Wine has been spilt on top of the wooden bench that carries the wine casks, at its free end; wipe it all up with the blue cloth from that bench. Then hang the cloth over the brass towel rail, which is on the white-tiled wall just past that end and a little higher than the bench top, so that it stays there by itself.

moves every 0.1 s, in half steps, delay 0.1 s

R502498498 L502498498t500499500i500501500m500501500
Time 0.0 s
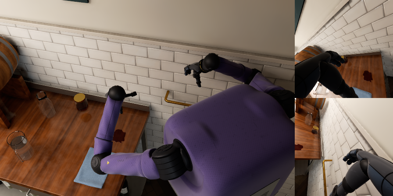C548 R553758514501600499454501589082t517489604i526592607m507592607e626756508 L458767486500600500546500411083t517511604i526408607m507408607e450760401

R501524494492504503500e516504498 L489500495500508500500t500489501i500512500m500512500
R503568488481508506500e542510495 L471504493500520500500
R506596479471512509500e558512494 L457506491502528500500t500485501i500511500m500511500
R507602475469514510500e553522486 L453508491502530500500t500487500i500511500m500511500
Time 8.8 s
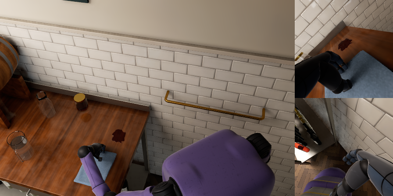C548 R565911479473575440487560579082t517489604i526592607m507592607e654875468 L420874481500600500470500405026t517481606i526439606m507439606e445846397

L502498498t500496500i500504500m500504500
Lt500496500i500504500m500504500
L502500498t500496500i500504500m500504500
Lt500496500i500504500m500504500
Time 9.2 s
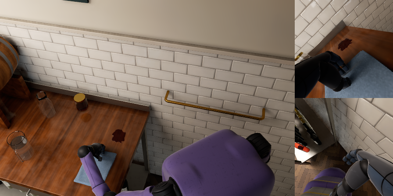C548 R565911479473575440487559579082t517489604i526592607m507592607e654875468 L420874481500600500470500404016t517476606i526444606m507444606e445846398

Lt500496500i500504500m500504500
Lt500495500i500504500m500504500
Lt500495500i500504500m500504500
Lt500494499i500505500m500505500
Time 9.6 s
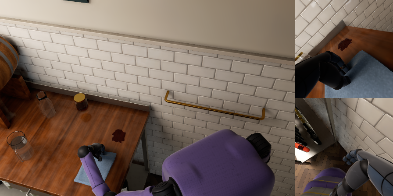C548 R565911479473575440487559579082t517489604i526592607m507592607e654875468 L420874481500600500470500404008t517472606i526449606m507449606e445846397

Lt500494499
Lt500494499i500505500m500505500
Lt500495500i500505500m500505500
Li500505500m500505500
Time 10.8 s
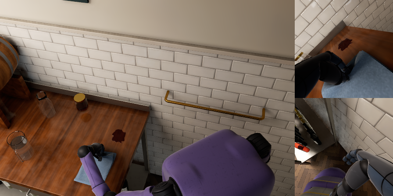C548 R565911479473575440487560579082t517489604i526592607m507592607e654875468 L420873481500600500470500404000t516466606i526456607m507456607e445846398

hold
hold
hold
hold
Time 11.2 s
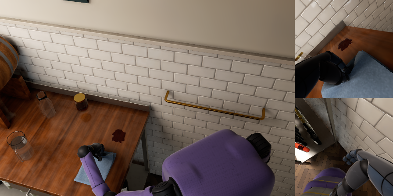C548 R565911479473575440487560579082t517489604i526592607m507592607e654875468 L420873481500600500470500404000t516466606i526456607m507456607e445846398

L514468515504502500500
L526436531508502499500
L533422545510500497500
L538434552512500497500m500511494
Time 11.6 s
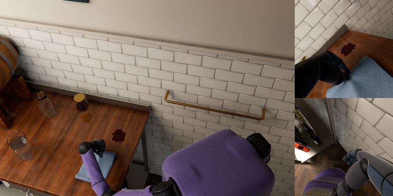C548 R565911479473575440487560579082t517489604i526592607m507592607e654875468 L423865486501600504470504405000t516466606i526457607m507457607e445844400

L545460563514500496500
L553486575515500494500
L555506580515500494500
L555516580516500496500t504470485
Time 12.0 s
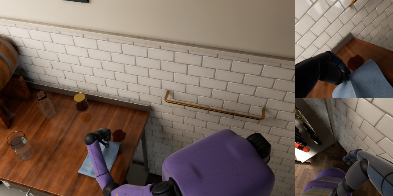C548 R565911479473575440487559579082t517489604i526592607m507592607e654875468 L433859501504599513470514406000t516466606i526457607m507457607e447844409

L553520577516500496500
L548524571516500496500
L539524558512500497500
L531522545510500497500
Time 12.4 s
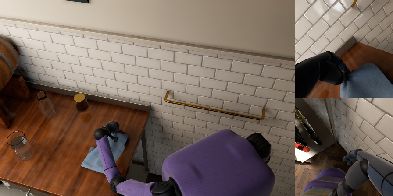C548 R565911479473575440487560579082t517489604i526592607m507592607e654875468 L443864518507597524470525408000t516466606i526457607m507457607e454847419

L529522539510500497500
L526526535510500497500
L526524535510498497500
L524520536510498499500
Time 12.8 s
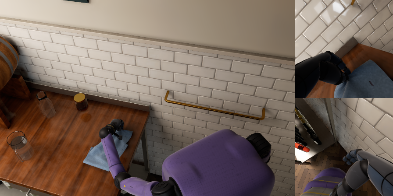C548 R565911479473575440487559579082t517489604i526592607m507592607e654875468 L449870527510595530471531410000t516466606i526457607m507457607e460849425

L522512532506500499500
L519504526504500500500
L519500522
L517500522502500500500
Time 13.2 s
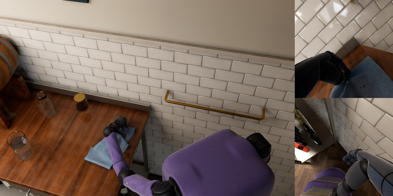C548 R565911479473575440487560579082t517489604i526592607m507592607e654875468 L454873533510594534471535411000t516466606i526457607m507457607e464850430

L517498522504500500500
L517498522
L519498522
L519498522502500498500
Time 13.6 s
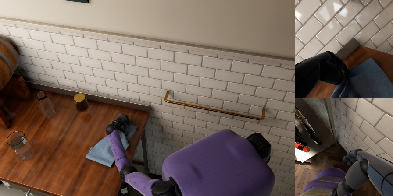C548 R565911479473575440487560579082t517489604i526592607m507592607e654875468 L457873539511593535471537412000t516466606i526457607m507457607e467848434

L517496524
L517496524504500500500
L517498522
L517498522502498500500
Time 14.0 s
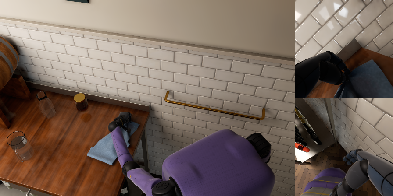C548 R565911479473575440487560579082t517489604i526592607m507592607e654875468 L461873544512592537471539412000t516466606i526457607m507457607e470845439

L519498522502498500500
L517498522504500500500
L517498522
L516496520502500500500
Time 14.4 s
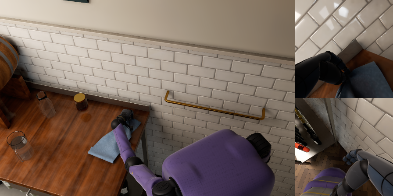C548 R565911479473575440487560579082t517489604i526592607m507592607e654875468 L464873550512592538472540413000t516466606i526457607m507457607e473842443

L511498511
hold
hold
hold
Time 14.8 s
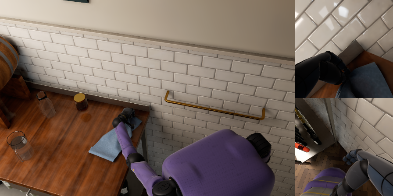C548 R565911479473575440487560579082t517489604i526592607m507592607e654875468 L466873552512591539472541413000t516466606i526457607m507457607e475839447

hold
hold
hold
L502496498
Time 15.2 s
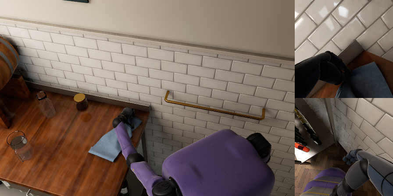C548 R565911479473575440487560579082t517489604i526592607m507592607e654875468 L466873552512591539472541413000t516466606i526457607m507457607e475839447

hold
hold
hold
hold
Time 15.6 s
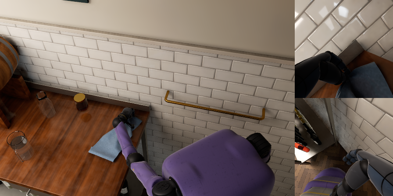C548 R565911479473575440487560579082t517489604i526592607m507592607e654875468 L466873552512591539472541413000t516466606i526457607m507457607e475839447

hold
hold
hold
L506460497504500498500
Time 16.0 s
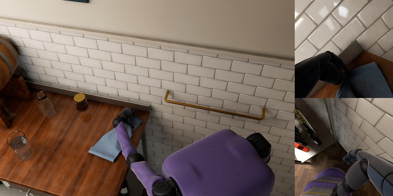C548 R565911479473575440487560579082t517489604i526592607m507592607e654875468 L466873552512591539472541413000t516466606i526457607m507457607e475839447

L510422501508500497500
L512406501510500497500
L512406501510500497500
L514404500512500497500
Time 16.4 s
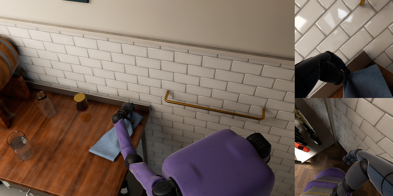C548 R565911479473575440487560579082t517489604i526592607m507592607e654875468 L468858553514589544473546415000t516466606i526457607m507457607e474839445

L516402500512500497500
L520396496513502494500
L521390494513502494500
L523388491516500496500
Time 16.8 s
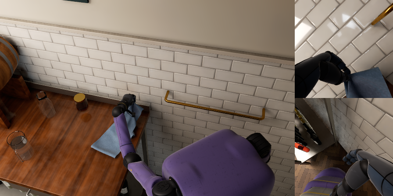C548 R565911479473575439487560579082t517489604i526592607m507592607e654875468 L471837554517584552474554420000t516466606i526457607m507457607e472836445

L525388491516500496500
L525390491515500494500
L525390491515500494500e493464509
L525388491515500494500e485454506
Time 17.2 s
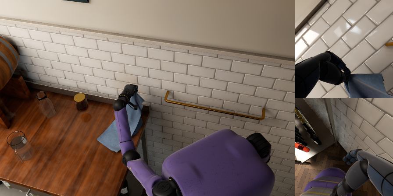C548 R565911479473575439487560579082t517489604i526592607m507592607e654875468 L476813553519577561477564426000t516466606i526457607m507457607e471832447

L523388491515500494500e489452507
L525388491515500494500e499454512
L527392491516502496500
L525388491518502496500
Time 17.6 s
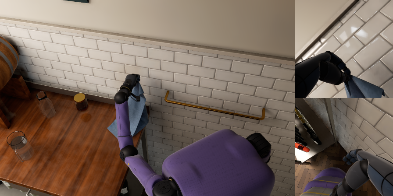C548 R565911479473575439487560579082t517489604i526592607m507592607e654875468 L481790552522569569479572434000t516466606i526457607m507457607e469822448

L523390491515500494500
L523390491515498494500
L525388491518500496500
L523390491516500496500
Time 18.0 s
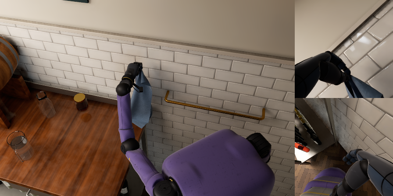C548 R565911479473575439487560579082t517489604i526592607m507592607e654875468 L486766551524560576482580443000t516466606i526457607m507457607e471811452

L523388489515500494500
L523386489515500494500
L523388491515500494500
L525388491517498494500
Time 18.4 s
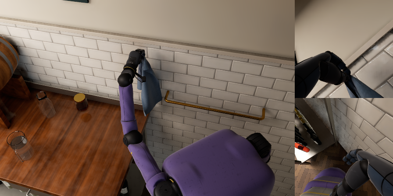C548 R565911479473575439487560579082t517489604i526592607m507592607e654875468 L491743550527550582484586452000t516466606i526457607m507457607e476797454

L527392489518498496500
L537396488518500496500e533420488
L549400488517500494500e532418480
L563418487515500494500e530436483
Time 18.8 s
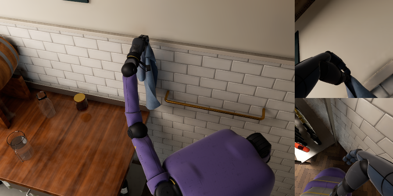C548 R565911479473575440487560579082t517489604i526592607m507592607e654875468 L499720549528539588487592463000t515466606i526457607m507457607e483780453

L573440486511500495500e527456489
L581462487510500497500e515476492
L587480486508500497500e505484493
L591494486506500497500e501486492
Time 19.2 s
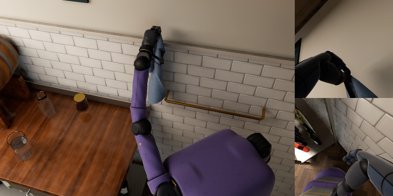C548 R565911479473575439487560579082t517489604i526592607m507592607e654875468 L515708547529531591490595471000t516466606i526457607m507457607e488770450

L591500486506500497500e505482491
L591502484e513480492
L587502484504500498500e520482496
L573502486e522486500
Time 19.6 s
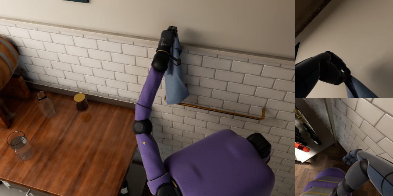C548 R565911479473575439487560579082t517489604i526592607m507592607e654875468 L534708545529527592491596475000t516466606i526457607m507457607e489766448

L557504488e520490502
L547504489e520490502
L545502489500502500500e520490500
L529500491
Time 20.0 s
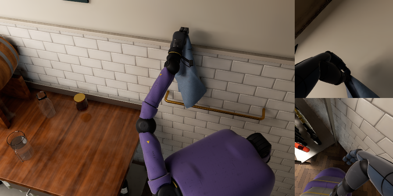C548 R565911479473575439487560579082t517489604i526592607m507592607e654875468 L546709543529525592492597476000t516466606i526457607m507457607e493763447

L509498493500500500500
hold
L498498496
hold
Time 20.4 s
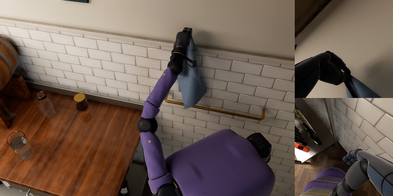C548 R565911479473575439487560579082t517489604i526592607m507592607e654875468 L549709543529526592492597476000t516466606i526457607m507457607e495762447

hold
hold
L497498494
hold
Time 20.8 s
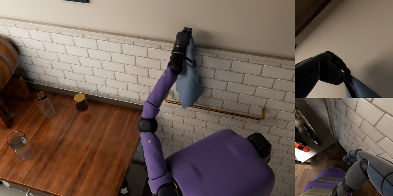C548 R565911479473575439487560579082t517489604i526592607m507592607e654875468 L549709543529526592492597476000t516466606i526457607m507457607e495762447

hold
hold
hold
hold
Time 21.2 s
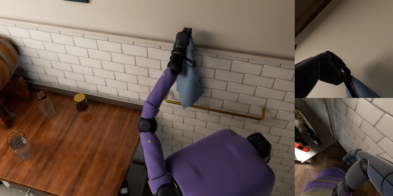C548 R565911479473575439487560579082t517489604i526592607m507592607e654875468 L549710542529526592492597476000t516466606i526457607m507457607e495762447

hold
hold
hold
hold
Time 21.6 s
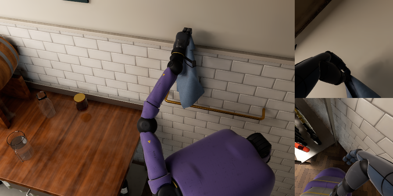C548 R565911479473575439487560579082t517489604i526592607m507592607e654875468 L549710542529526592492597476000t516466606i526457607m507457607e495762447

hold
hold
hold
hold
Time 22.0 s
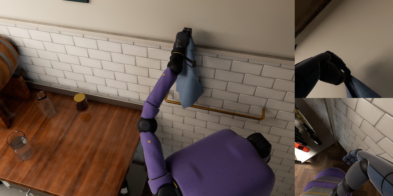C548 R565911479473575439487560579082t517489604i526592607m507592607e654875468 L549710542529526592492597476000t516466606i526457607m507457607e495762447

hold
hold
hold
hold
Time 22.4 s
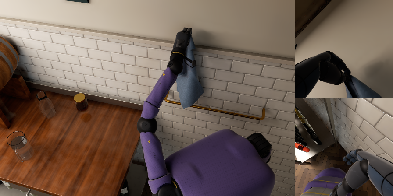C548 R565911479473575439487560579082t517489604i526592607m507592607e654875468 L549710542529526592492597476000t516466606i526457607m507457607e495762447

hold
hold
hold
hold
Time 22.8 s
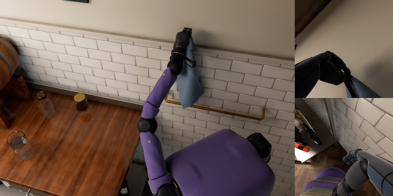C548 R565911479473575439487560579082t517489604i526592607m507592607e654875468 L549710542529526592492597476000t516466606i526457607m507457607e495762447

hold
hold
hold
hold
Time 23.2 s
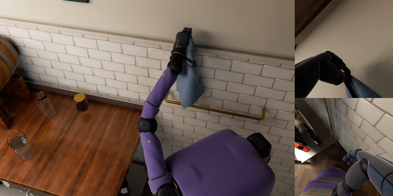C548 R565911479473575439487560579082t517489604i526592607m507592607e654875468 L549710542529526592492597476000t516466606i526457607m507457607e495762447

L500474498e525472485
L500448498
L501442492
L501462494
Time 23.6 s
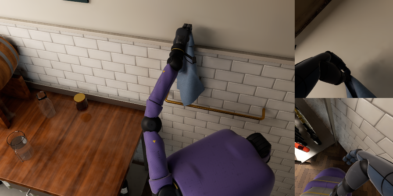C548 R565911479473575439487560579082t517489604i526592607m507592607e654875468 L549703543529526592492597476000t516466606i526457607m507457607e500757445

L498472496
L498470496
L499470494502500500500
L502482496
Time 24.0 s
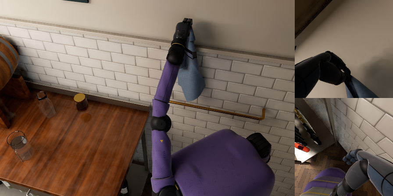C548 R565911479473575439487560579082t517489604i526592607m507592607e654875468 L549697543530526592492597475000t516466606i526457607m507457607e510755444

hold
hold
hold
hold
